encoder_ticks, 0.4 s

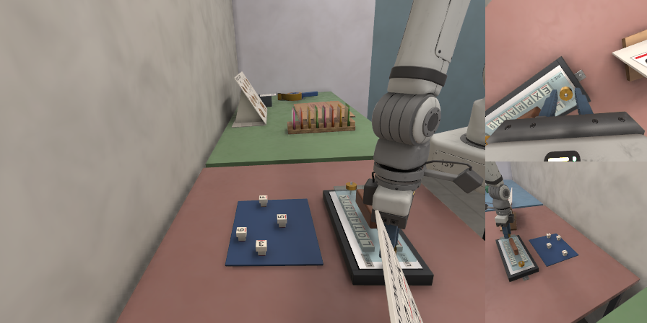R joints -12 34 128 0 18 66, 460 85 61, 0 0 -100, 80 60 0, 34. Torso joints 540. Base. Camera 801 394 397, -27 -89 -37, -94 32 -9
1911,2431,3500,2047,2258,2794,34,540,0,0,2048

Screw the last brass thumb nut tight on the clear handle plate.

1912,2431,3500,2053,2259,2238,34,540,0,0,2048
